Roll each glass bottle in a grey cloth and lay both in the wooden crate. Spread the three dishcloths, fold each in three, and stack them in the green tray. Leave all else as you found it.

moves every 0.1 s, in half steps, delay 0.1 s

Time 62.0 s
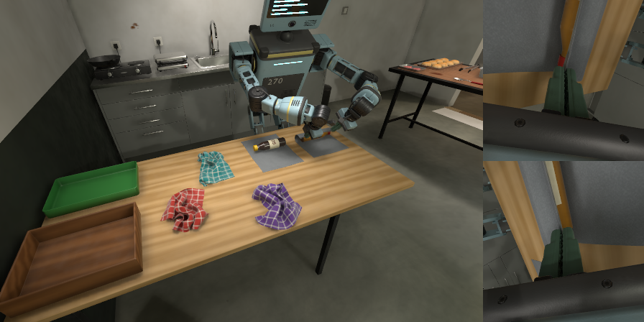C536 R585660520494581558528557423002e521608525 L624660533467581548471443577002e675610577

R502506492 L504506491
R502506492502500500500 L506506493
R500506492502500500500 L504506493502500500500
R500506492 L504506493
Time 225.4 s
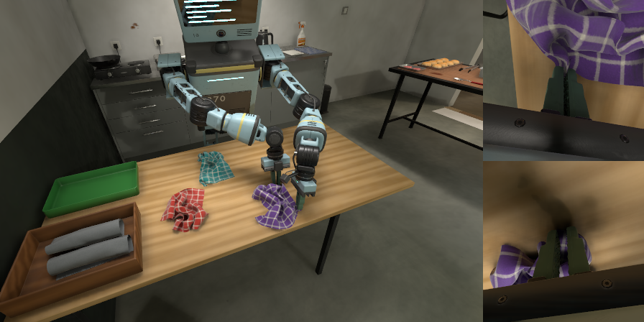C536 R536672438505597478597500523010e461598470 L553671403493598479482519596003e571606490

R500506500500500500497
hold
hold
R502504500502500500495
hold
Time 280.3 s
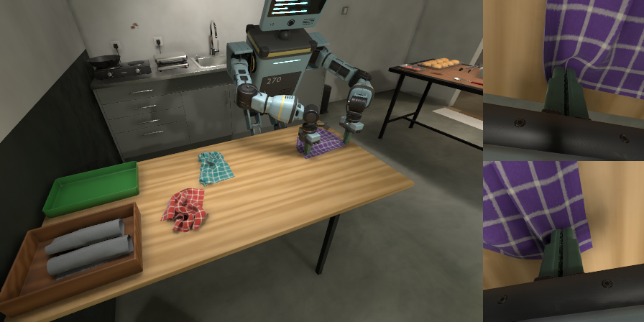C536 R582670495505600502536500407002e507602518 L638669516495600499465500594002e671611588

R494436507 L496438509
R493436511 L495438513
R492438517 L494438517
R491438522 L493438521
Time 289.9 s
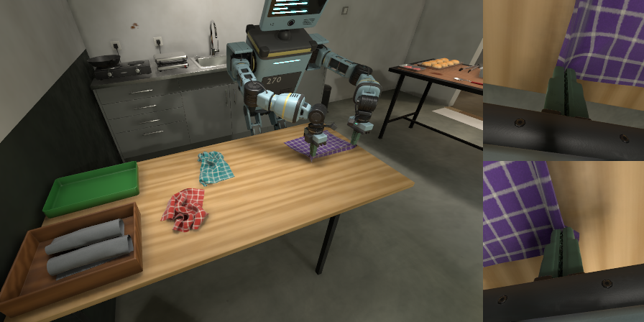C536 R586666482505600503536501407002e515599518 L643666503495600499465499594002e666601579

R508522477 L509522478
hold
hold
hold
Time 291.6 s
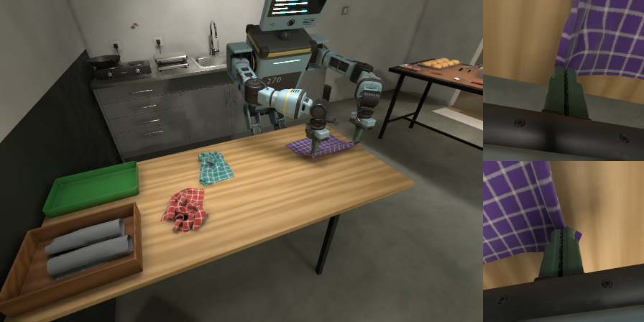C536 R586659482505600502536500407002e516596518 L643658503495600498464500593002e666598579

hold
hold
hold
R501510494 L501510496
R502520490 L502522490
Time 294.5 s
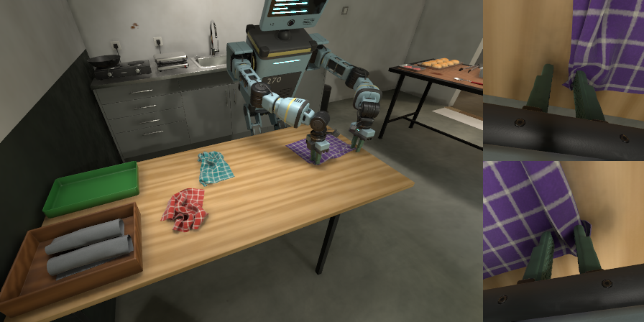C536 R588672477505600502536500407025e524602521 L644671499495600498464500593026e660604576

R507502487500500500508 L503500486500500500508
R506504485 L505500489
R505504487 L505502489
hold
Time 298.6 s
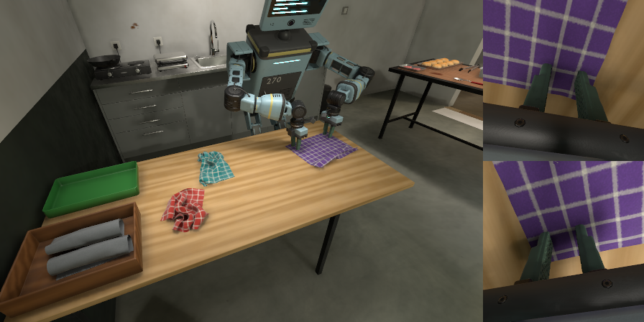C536 R570672511505600503547500412029e492603518 L620672537496600497453501588030e677608593

R501504506500502500500 L501504504
R498504516 L502504511500502500500
R496504524500504500500 L500504516500504500500
R495504528500506500500 L502504519500506500500
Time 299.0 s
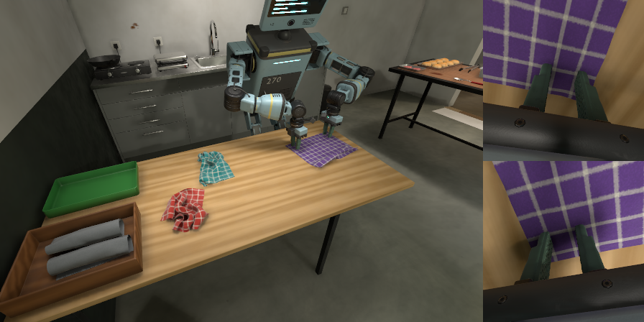C536 R570672513505600502546500411029e492604518 L620672538496600497454501589029e678608593

R495504528 L502504519502506500500
R495504528500504500500 L500504518502506500500
R495504528500506500500 L500504518
R497504528 L501504521500504500500
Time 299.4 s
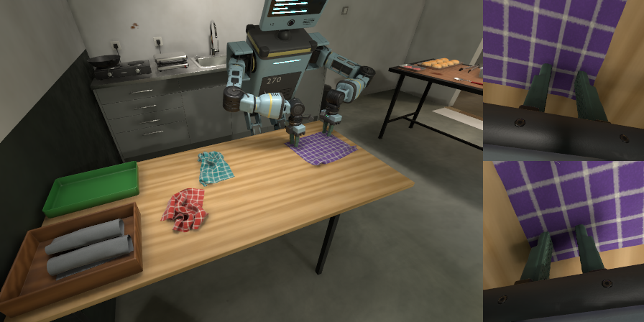C536 R569672519505600502543500410029e490604518 L620672542496600497458500591030e679608595

R497502528500504500500 L501504521500506500500
R495502528500506500500 L502504519
R495504528 L502504519500504500500
R495504528500504500500 L502504519500506500500
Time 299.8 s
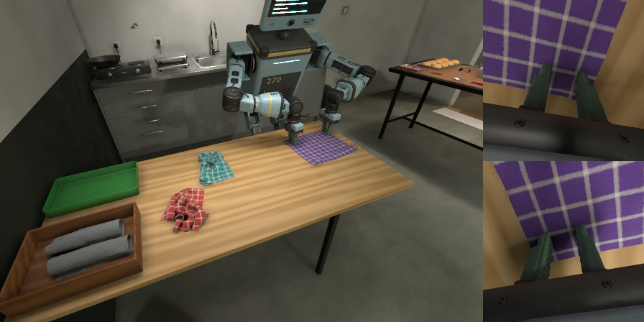C536 R568672524505600501540499408029e489605518 L620672546495600497460501592029e681608598

R495504528502506500500 L501504521502506500500
R495502528 L501504521502504500500
R497502522500504500500 L501504515
L500504508500502498500
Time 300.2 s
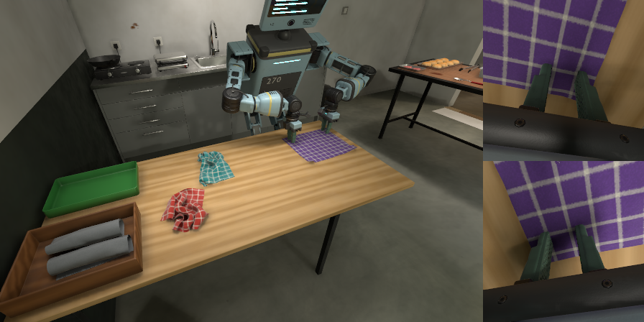C536 R567672530505600502537500407029e489606519 L620672550495600498464501593030e682608600

hold
hold
hold
R500472498 L500476500
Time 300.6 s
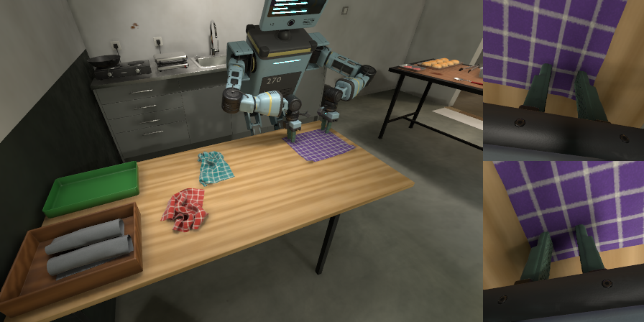C536 R567672530505600502536500407029e489607519 L620672550496600498464501593029e682608600

R501440496500500500513 L500448498500500500513
R502422490 L502432492
R501420486 L502436492
R500418482 L502438490
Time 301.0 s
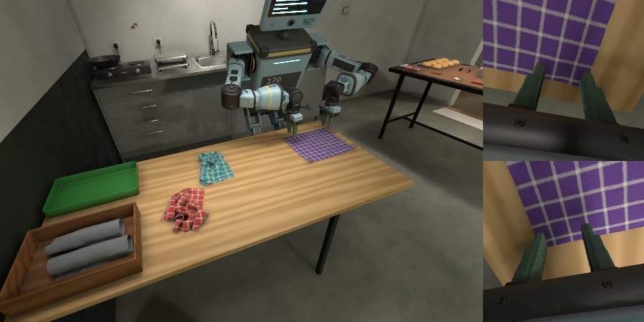C536 R567659529505600501536500407042e488602518 L620661549496600497464501593042e683604599

R501416480 L503440488
R501416478 L503440488
R501416478e501452494 L503440488
R501418478e501450496 L501440488
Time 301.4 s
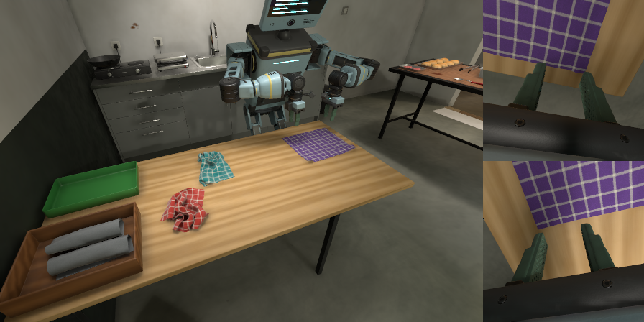C536 R568641524505600501536500407042e488593516 L621648547496600497464501593042e684598597

R501418478 L503440488
R501418480 L503440488
R502422482 L502444490
R503450488500500498500 L501466494
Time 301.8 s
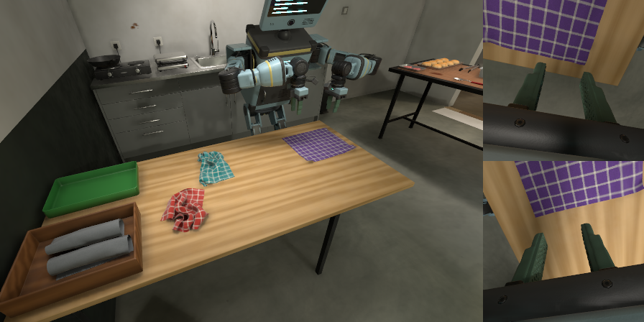C536 R568623520504600501536500407042e489583515 L621635545496600498464501593042e683592595

R501484496
L500500500
hold
hold
B500498500
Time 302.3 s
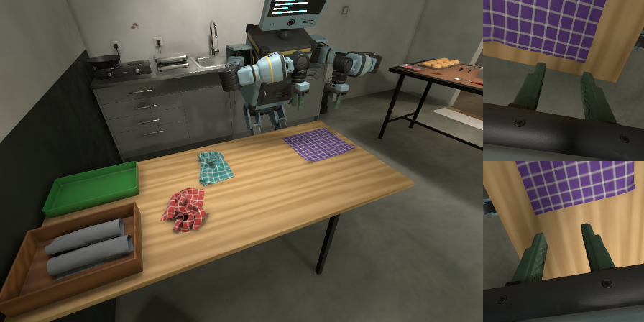C536 R568619519505600502536500407042e489580515 L622632544496600498464501593042e683589594

B500495500
B500491500
B500487500
B500484500
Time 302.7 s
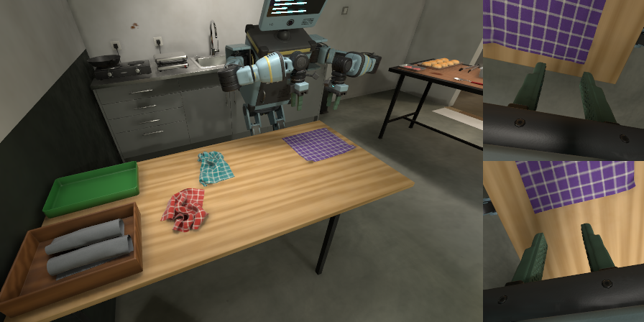C536 R566619518505600501536500407042e487580515 L620632544496600498464501593042e681589594

B500481500
B500477500
B500474500
B500472500
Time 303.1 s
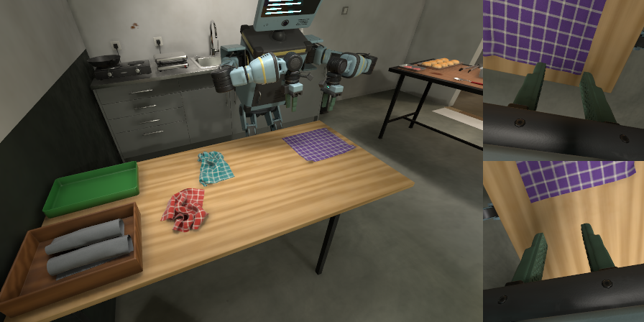C536 R559619515505600501536500407042e480580512 L612632541496600498464501593042e673589591

B500469500
B500467501
B500466501
B500464500
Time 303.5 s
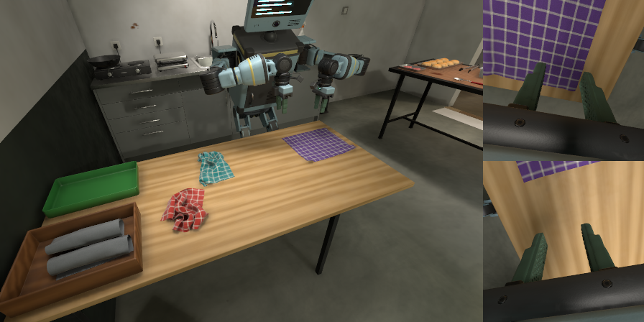C536 R546619510505600502536500407042e468580507 L600632536496600498464501593042e661590586

B500462500
B500461500
B500461500
B500461500
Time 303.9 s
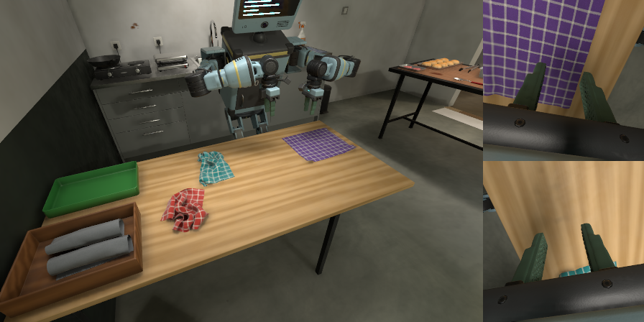C536 R531619505505600502536500407042e453580501 L585632530496600498464501593042e646589580

B500461500
B500462500
B500463500
B500464500
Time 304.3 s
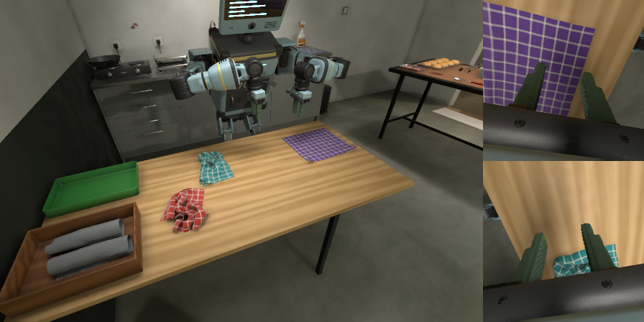C536 R515619499505600502536500407042e437580495 L569632524496600498464501593042e630589574

B500465500
B500468501
B500470501
B500472500
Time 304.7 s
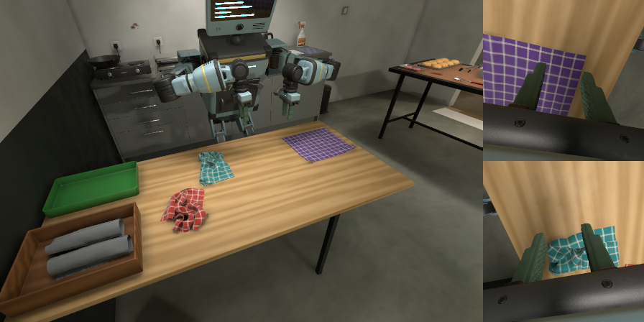C536 R501619493505600502536500407042e423580490 L555632519496600498464501593042e616589569

B500475500
B500478500
B500481500
B500484500
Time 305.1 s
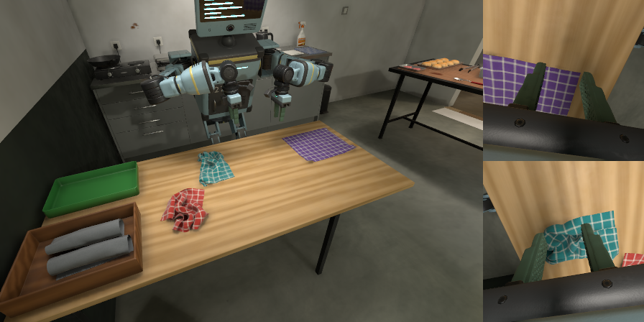C536 R491619489505600502536500407042e413580486 L545632515496600498464501593042e606589565

B500488500
B500491500
hold
hold
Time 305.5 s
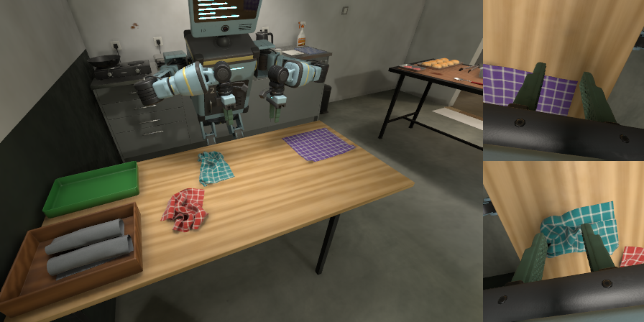C536 R486619487505600502536500407042e407580484 L539632513496600498464501593042e601589563

hold
hold
hold
hold
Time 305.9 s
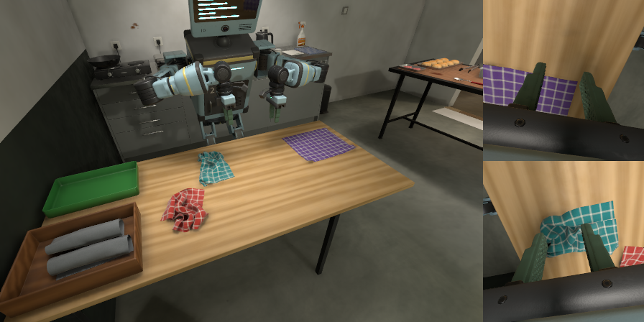C536 R486619487505600502536500407042e407580484 L540632513496600498464501593042e601589563

hold
hold
B500499500
B501495500
B502487499
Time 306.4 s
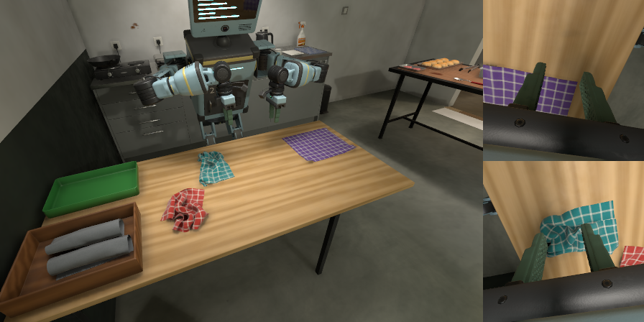C536 R486619487505600502536500407042e407580484 L539632513496600498464501593042e600589563

B504480499
B505474499
B505470499
B505467499
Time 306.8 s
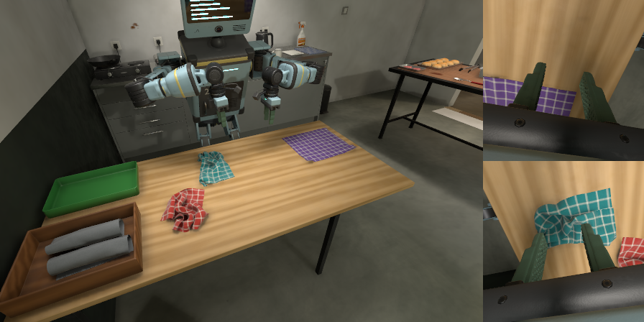C536 R477619482505600501536500407042e400580480 L531632508496600498464501593042e594590559

B506467499
B506469499
B505473499
B504477499
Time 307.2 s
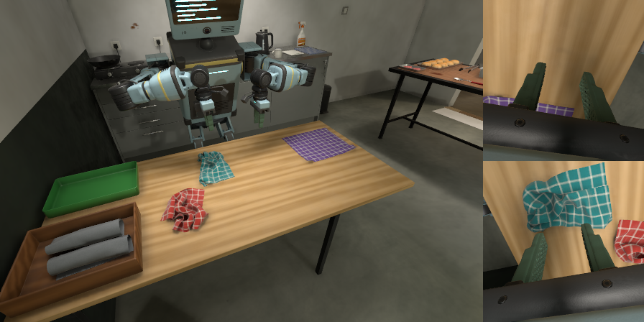C536 R465619475505600502536500407042e388580472 L518632500496600498464501593042e581589551

B503484499
B502491499
hold
hold
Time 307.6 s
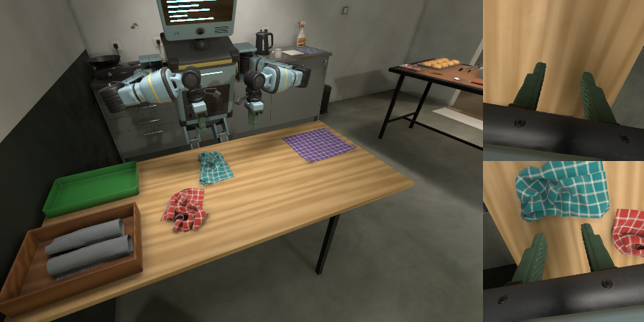C536 R459619471505600502535500407042e381580469 L513632496496600498465501594042e575589546

hold
hold
hold
hold
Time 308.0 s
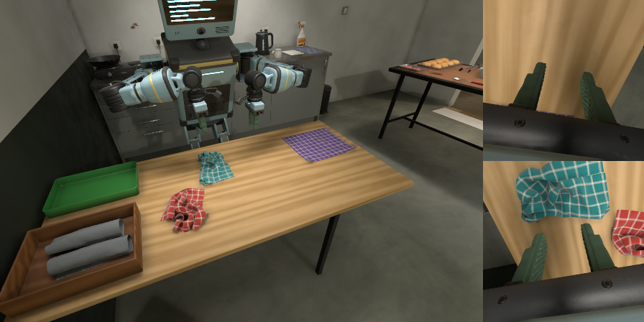C536 R459619472505600502536500407042e381580469 L513632497496600498465501594042e575589546

hold
R481498502500486500500 L487508485
R460498503500472500500 L472516469
R452498505500466500500 L466520463
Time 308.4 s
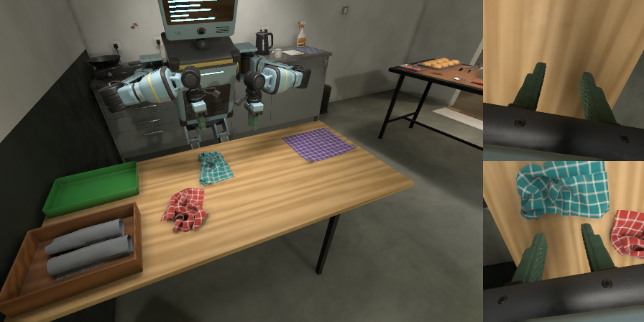C536 R457619472505600502542499409042e379580469 L512633495496600498465501594042e574590545

R452496505500464500500 L468520463
R453496505500464500500 L470520464
R453496505500466502500 L470520464
R454496503501466502500 L468520462
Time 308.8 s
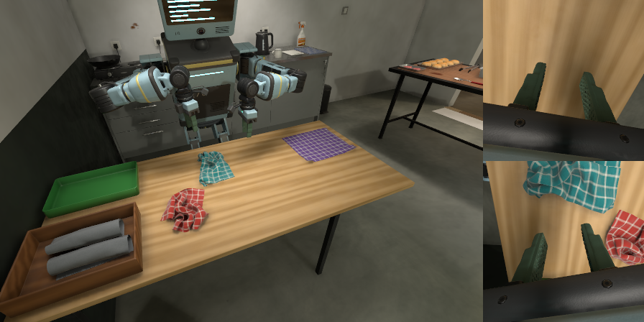C536 R446618473505600503564499423042e370581471 L504637487496600498465500594042e567592538

R454496503502466500500 L468520462500500502500
R454496503500466500500 L468518463
R453496505500466500500 L470518464
R455498506500466502500 L471520466
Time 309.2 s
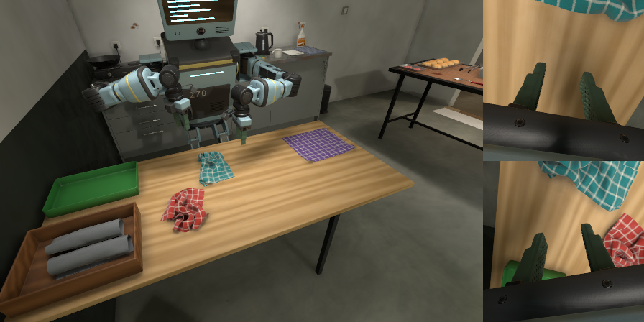C536 R437617473503600504582499442042e361581473 L497641479495600498465500594042e559594531

R460498503500466502500 L472522469500502500500
R470498503500468500500 L476522472
R479498503502470500500 L481522477
R483500502500470500500 L484524482
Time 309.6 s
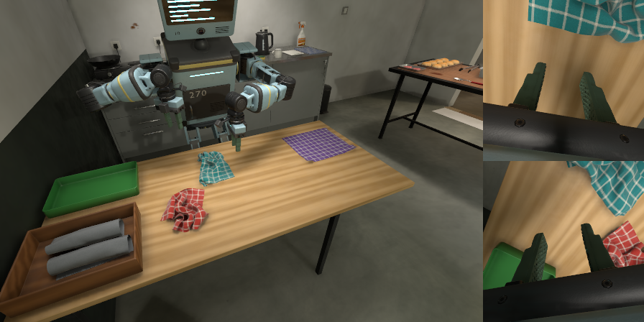C536 R429617474502600505593500464042e354582476 L492646472495600498466500594042e552596526

R487500503500470500500e490494506 L485524484
R489500504500470500500 L485524486
R489498504500470500500 L485524486
R487500503500472502500 L487526487
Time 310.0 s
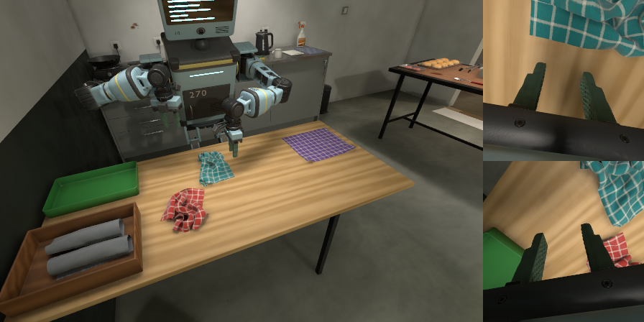C536 R426617475501600505599500486042e351582478 L489651469495600498466500594042e547598524

R487500503500472502500 L485524486
R489500502500470500500 L487524485
R489500502500470500500 L485524484
R487500503500470500500 L487526485
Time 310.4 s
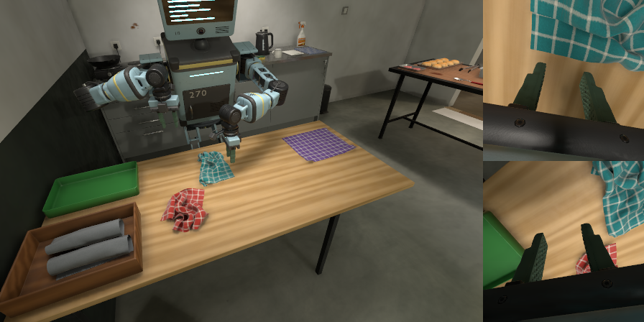C536 R423617475500600505600500508042e349582479 L486657466495600498466500594042e543600522

R487500503500470500500 L485526486
R487500503500472500500e488490507 L487524487
R489500504500474500500e490478508 L487522487
R494500501500482500500 L492514490
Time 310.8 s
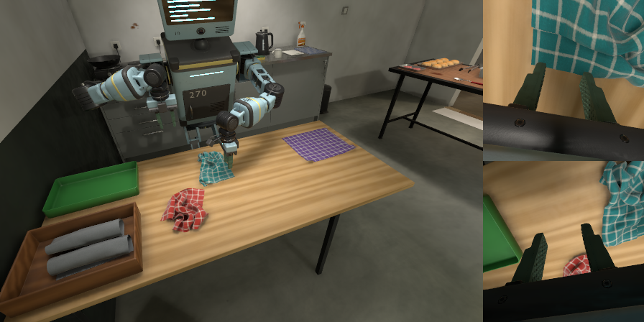C536 R420617476498600505595500530042e347582480 L483662463495600498466500594042e538603521

hold
R500500500
hold
L500502500
L500514500
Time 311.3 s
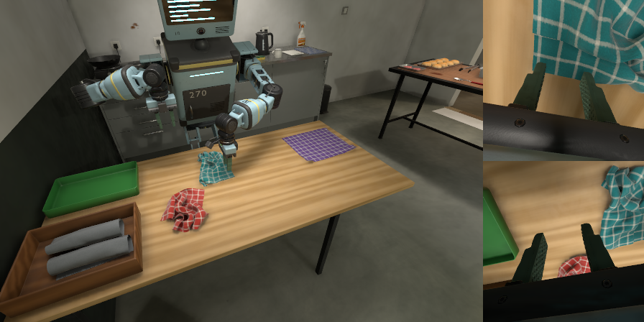C536 R420617476498600505594500535042e346580481 L482663462495600498466500594042e536604520

L502528499
L502536499
L503534497
L500520498
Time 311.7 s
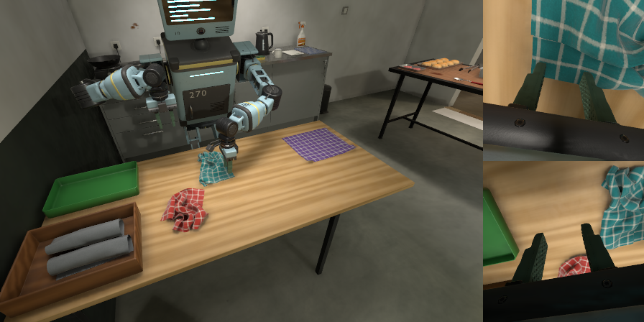C536 R420617476498600505594500535042e346580481 L482668462495600498466500594042e535606521

hold
L500500500
hold
hold
L500504500
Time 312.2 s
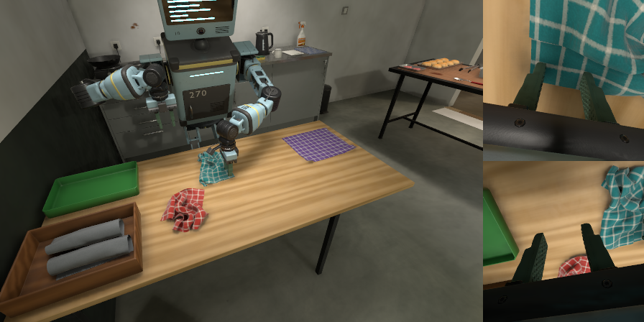C536 R420617476498600505594500535042e346580481 L482671461495600498466500594042e535607521

L500508500
L500508500
L500508500
hold
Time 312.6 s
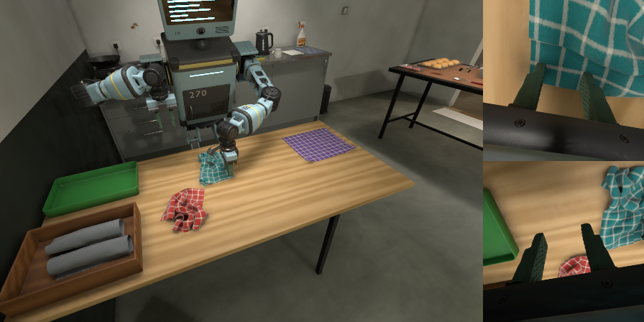C536 R420617476498600505594500535042e346580481 L482672461495600498466500594042e535608521

L500508500502498500494
hold
hold
hold
L500508502500500500494
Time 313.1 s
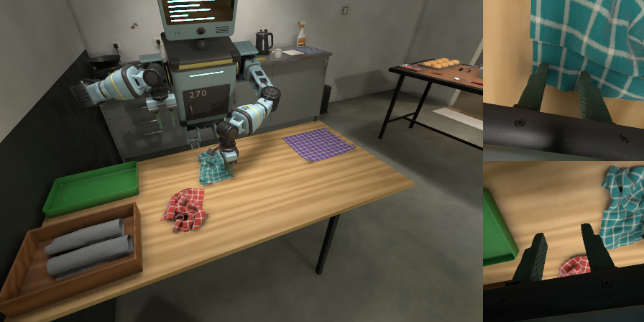C536 R420617476498600505594500535042e346580481 L482672461496600498465500594037e534608521

hold
L500506502501500502495
hold
L500508500500500500494
